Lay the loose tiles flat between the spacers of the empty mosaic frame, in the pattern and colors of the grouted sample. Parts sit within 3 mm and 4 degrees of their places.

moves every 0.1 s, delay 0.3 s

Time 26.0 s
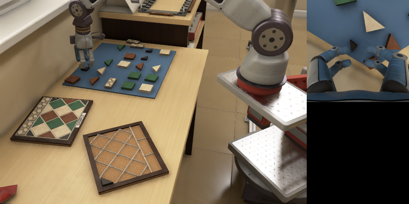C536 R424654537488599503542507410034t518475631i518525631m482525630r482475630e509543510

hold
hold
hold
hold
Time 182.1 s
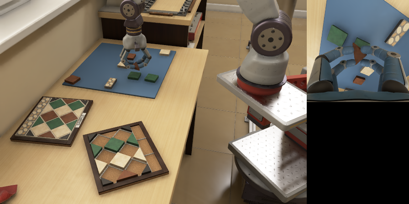C536 R481651526500600501402500479013t518485630i518514631m482513631r482486631e534513504

R491500452499476500500
R491500453499476500500
R491500453499476500500
R491500453499476500500
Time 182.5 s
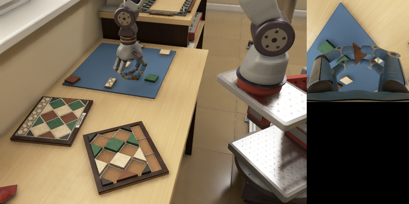C536 R476651503500600501418500442013t518485630i518514631m482513631r482486631e532512493

R491500453500476500500
R491500453500476500500
R491500453499476500500
R490500453499477500500
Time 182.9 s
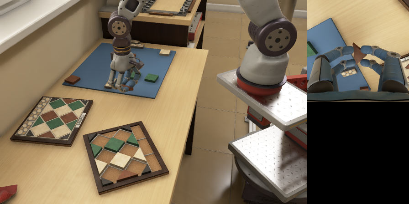C536 R472651482500600500445500417013t518485630i518514631m482513631r482486631e530514482

R491500452499477500500
R491500452499476500500
R491501454499476500500
R492505457500476500500
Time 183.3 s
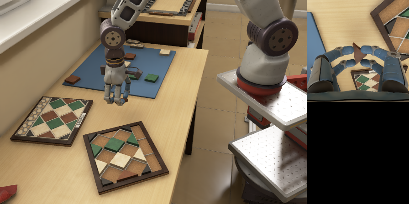C536 R468651461500600500477500403013t518485630i518514631m482513631r482486631e528516471

R493508464500478500500
R495511473499481500500
R497511485499486500500
R499509493500492500500
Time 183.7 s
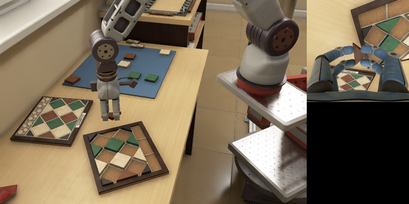C536 R464652441500600500514500401013t518485630i518514631m482513631r482486631e526520461

R499505498500497501500
Ri500495497m500496497
R500500501499500500500
hold
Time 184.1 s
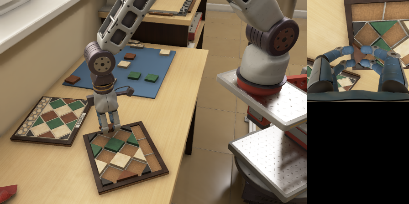C536 R463656434501600500535500406013t518485630i518514631m482513631r482486631e523525456

hold
hold
hold
R501504500500503500500
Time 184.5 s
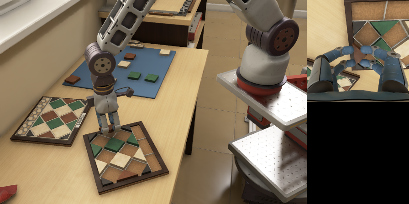C536 R462657434500600500535500406013t518484630i518514630m482513631r482486631e523525456

R501508501501505500500
R501511500
R500510500m500495497
R500507500i500494497r500505498
R500505500
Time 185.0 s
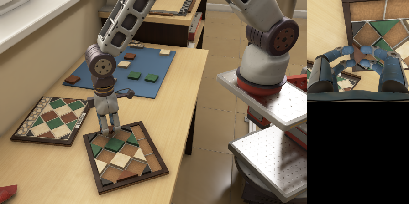C536 R463658434500600500532500405013t518484630i518514630m482513631r482486631e523526455

Rt500503499
hold
hold
Rt500501499i500497498m500497498r500503499
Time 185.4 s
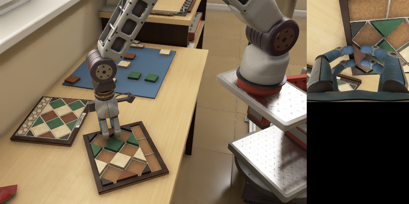C536 R463662434500600500531500405013t518484630i518514630m482513631r482486631e521528455

R500500500t500500499i500499500m500499500r500501500
Rt500499500i500501500m500501500r500499500
R501498500t500499500
R501493501t500498500i500502500m500502500r500498500
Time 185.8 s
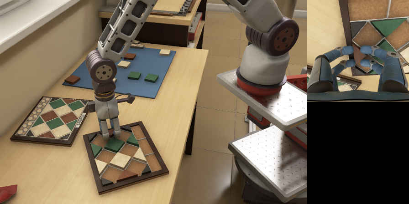C536 R463662434500600500531500405013t518484631i518514630m482513630r482486631e521528455

R500487503t500497500i500503500m500504500r500497500
R501482511500502500500t500495500i500506500m500507500r500494500
R502478520500504500500t500492501i500509500m500509500r500491500
R503481533500504500500t500491501i500511500m500511500r500489500
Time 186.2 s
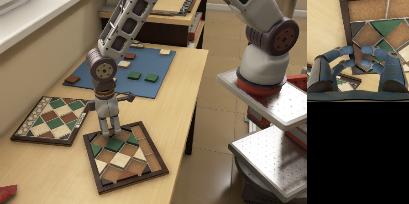C536 R463660434500600500531500405016t518482630i518515631m482515631r482485631e522527455

R503487544500504500500t500494500
R504494551500504500500
R505498554500505500500
R505500555500505500500
